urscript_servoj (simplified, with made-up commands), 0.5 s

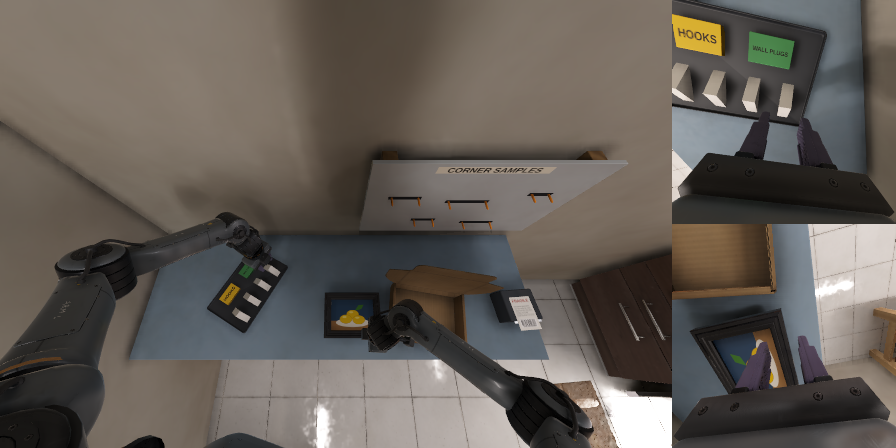R joints 31 27 -80 92 -66 -50 35, 283 -95 113, -1 0 -100, -97 -23 1, 40. L joints 45 48 -84 74 -54 -19 4, 424 357 114, 0 0 -100, 97 -23 0, 40. Torso joints 744. Base. Head 15 63. Camera 221 17 1007, 44 12 -89, 26 -96 0
right: servoj([0.5467, 0.4743, -1.3892, 1.6050, -1.1507, -0.8734, 0.6169])
right: rq_move(148)
left: servoj([0.7917, 0.8327, -1.4577, 1.2852, -0.9462, -0.3397, 0.0758])
left: rq_move(146)
set_torso([0.744])
set_base([0.000, 0.000, 0.0000])
set_head([0.2657, 1.1013])

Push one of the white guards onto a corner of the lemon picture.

right: servoj([0.5594, 0.3045, -1.4205, 1.5050, -1.1963, -0.9148, 0.6745])
left: servoj([0.7913, 0.8335, -1.4578, 1.2845, -0.9452, -0.3388, 0.0746])
set_head([0.2677, 1.1014])
